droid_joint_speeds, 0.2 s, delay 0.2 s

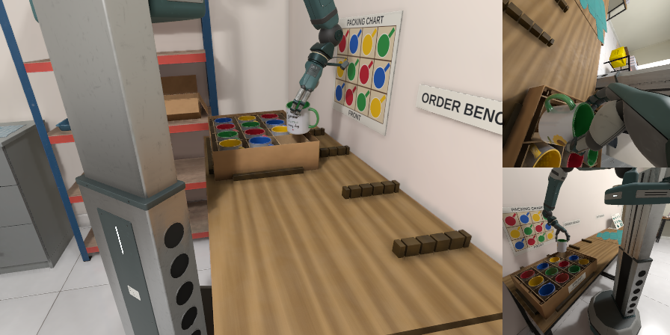R joints 28 75 75 64 134, 455 -197 213, 11 44 -89, -97 -13 -18, 73, tips 15 3 125, 21 89 125, 4 91 125. Torso joints 963. Base. Camera -475 -614 442, 76 51 -41, 54 -84 -5

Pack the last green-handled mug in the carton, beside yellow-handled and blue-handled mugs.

[-0.11, 0.03, -0.01, 0.12, 0.38, 0.39, 0.000, 0.000, 0.000, 0.000, 0.000, 0.000, 0.000, 0.000, 0.000, 0.000, 0.000, 0.000, 0.00]
